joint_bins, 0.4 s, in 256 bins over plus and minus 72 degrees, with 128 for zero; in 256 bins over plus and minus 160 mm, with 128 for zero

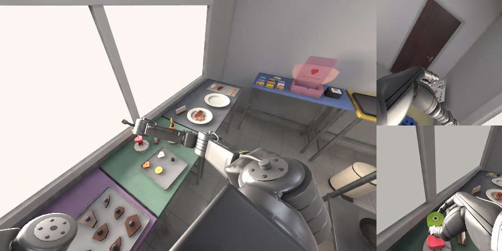R joints 47 26 -50 75 7 -60 111, 706 -190 170, 52 38 -76, 59 -81 0, 15, tips 13 20 104, 12 59 105, 5 37 53, -8 35 47, -18 35 43. L joints 56 -13 33 137 109 71 -110, 359 506 537, 68 70 -22, 72 -69 5, 81, tips 13 10 103, 18 -89 104, 3 -90 105, -11 -90 102, -24 -88 86. Torso joints 766. Base. Head -42 43. Camera 114 -56 692, 54 -49 -68, -68 -74 0

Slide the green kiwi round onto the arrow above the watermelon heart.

127 128 128 127 127 129 128 1 128 128 128 128 128 128 128 128 128 128 128 128 128 128 128 128 128 128 128 128 128 128 255 128 128 128 128 128 128 128 128 128 128 128 128 128 128 128 128 128 128 128 128 128
